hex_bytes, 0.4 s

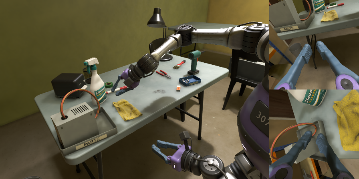R -118 404 733, -73 67 15, 65 75 -13, 13. L 52 518 476, -70 21 69, 70 0 71, 14. Camera 548, -3 48 88, 100 7 0

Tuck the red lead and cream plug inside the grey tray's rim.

8E5749BAB800800800DFA800800800800800800DD2
